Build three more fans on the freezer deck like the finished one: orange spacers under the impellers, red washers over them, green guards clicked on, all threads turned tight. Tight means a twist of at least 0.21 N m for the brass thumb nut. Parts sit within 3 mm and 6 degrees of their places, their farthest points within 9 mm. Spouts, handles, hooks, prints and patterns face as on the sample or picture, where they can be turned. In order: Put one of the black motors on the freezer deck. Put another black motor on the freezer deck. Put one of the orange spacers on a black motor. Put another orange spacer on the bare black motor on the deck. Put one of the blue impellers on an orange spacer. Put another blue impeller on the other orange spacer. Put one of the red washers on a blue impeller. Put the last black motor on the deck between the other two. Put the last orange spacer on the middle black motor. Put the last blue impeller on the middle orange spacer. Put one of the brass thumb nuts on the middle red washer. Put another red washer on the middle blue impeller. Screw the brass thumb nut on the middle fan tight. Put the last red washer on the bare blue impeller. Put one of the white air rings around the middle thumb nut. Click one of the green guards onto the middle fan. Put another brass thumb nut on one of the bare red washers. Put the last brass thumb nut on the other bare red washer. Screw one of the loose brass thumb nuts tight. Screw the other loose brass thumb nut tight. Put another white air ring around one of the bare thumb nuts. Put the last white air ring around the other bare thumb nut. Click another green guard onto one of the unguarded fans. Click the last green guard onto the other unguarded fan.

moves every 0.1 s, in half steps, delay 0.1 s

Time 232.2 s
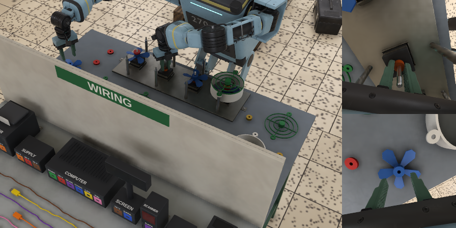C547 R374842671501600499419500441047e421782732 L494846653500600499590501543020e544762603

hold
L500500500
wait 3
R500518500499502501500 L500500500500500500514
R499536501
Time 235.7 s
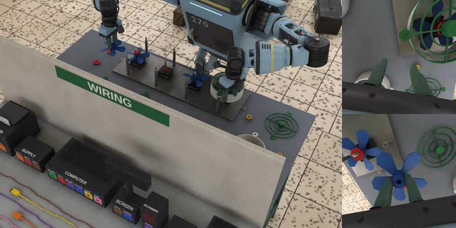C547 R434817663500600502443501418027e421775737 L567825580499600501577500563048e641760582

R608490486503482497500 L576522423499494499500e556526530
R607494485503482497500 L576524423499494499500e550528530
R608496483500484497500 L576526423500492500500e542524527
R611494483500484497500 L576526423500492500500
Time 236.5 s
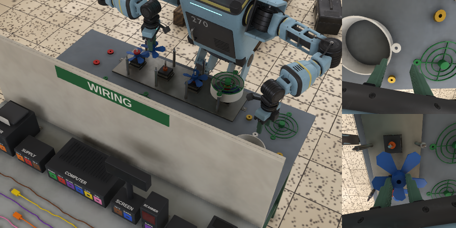C547 R481814655500600504466504406027e424774707 L600837547499600500570500571048e660770593

R564498492500490497500e524492444 L567532431500494500500
R540500495501494499500e517490465 L560530438499494499500
R517500498 L544520456499496499500
L525512474
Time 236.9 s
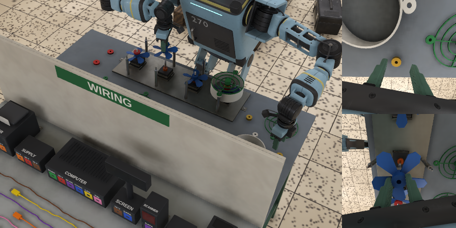C547 R494814654501600505473505404027e429772693 L615843532500600500567500574048e660772593

L512506489500498500500
hold
hold
hold
R500522500499498499500
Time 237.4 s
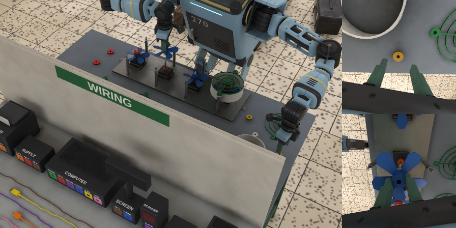C547 R494814654501600505472505404027e430772693 L617845530500600500566500575048e659772592

R501542501
R501550501
R500546500
R500540500
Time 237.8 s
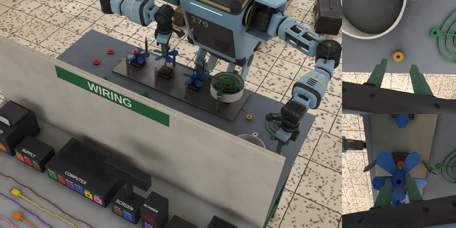C547 R494821654502600504473505404027e429777694 L617844530500600500566500575048e659772592

R500530500
R499524499
R499524499
R499522499
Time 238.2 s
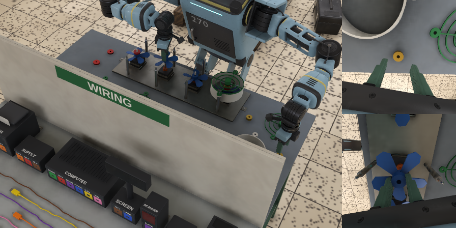C547 R494829654502600504473505404027e429782694 L617844530500600500566500575048e659772592

R499522499
R500530500496500501500
R500538503491500503500
R500534503491500503500
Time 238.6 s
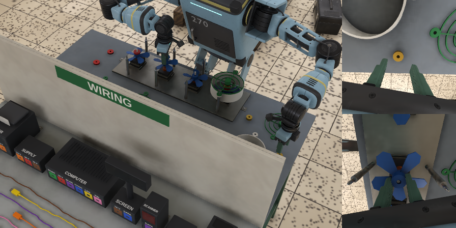C547 R494834653501600503473503404027e430785695 L617844530500600500566500575048e659772592

R500524500
R500512500
hold
hold
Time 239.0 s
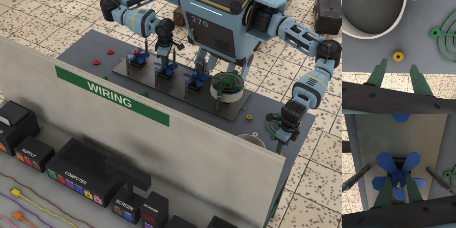C547 R494840654500600499473499404027e429788696 L617844530500600500566500575048e659772592

R500500500
hold
hold
hold
R500500500500500500513
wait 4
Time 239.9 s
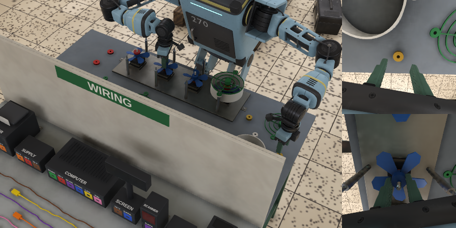C547 R494840654500600499473499404034e429788696 L617844530500600500566500575048e659772592

hold
R500496500
R500486500
R499472501
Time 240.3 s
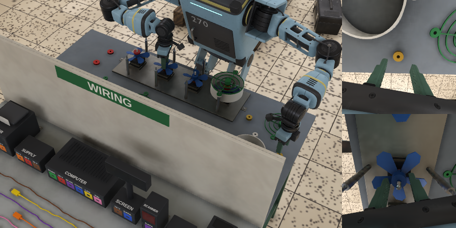C547 R494839654500600499473499404040e429788696 L617844530500600500566500575048e659772592

R493452501
R477442505500500500514
R449450513
R422464522
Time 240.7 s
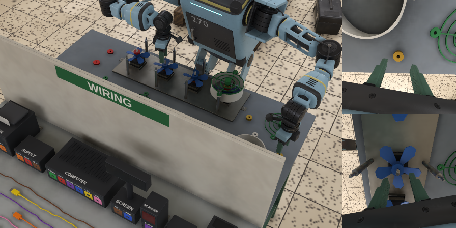C547 R490829654500600499473499404049e428783698 L617845530500600500566500575048e659772592

R407478530
R401488535
R403500540
R404508544e491492610
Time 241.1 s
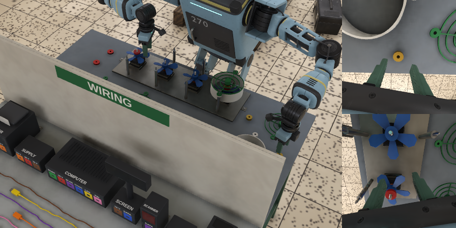C547 R470824662500600499473499404054e422779718 L617844530500600500566500575048e659772592

R407516550e498492612
R411522554
R416528557
R418530559
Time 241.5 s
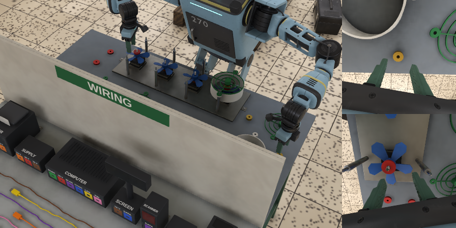C547 R450828673500600499473499404054e421778742 L617845530500600500566500575048e659772592

R422534563
R426536567
R432538570499500501500
R437540570
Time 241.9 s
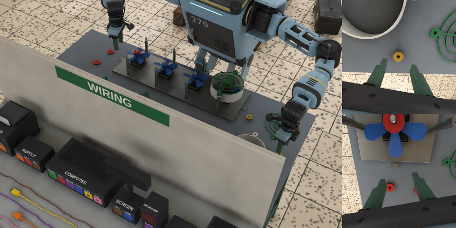C547 R433836687500600499473499404054e427777762 L617844530500600500566500575048e659772592

R444538566
R456532555
R469520537
R482512522
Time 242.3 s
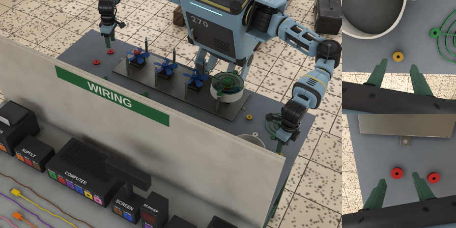C547 R422843701499600499473499404054e433775775 L617844530500600500566500575048e659772592

hold
hold
R500500500
hold
R500504500 L499504499
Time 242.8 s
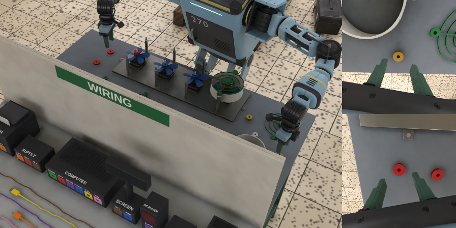C547 R420844703499600499474499404054e435774777 L617844530500600500566500575048e659772592

R500514500 L499514499500504500500
R500528500 L500528500500510500500
R500544500 L499540499500514500500
R501550499 L497544500499514501500
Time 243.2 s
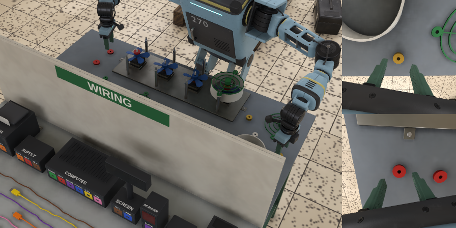C547 R420849703499600499473499404054e434774777 L617849530500600500570500572048e658772592

R501544499 L497542500
R500532500 L500536500
R499520501 L501526499
R500512500 L500514500
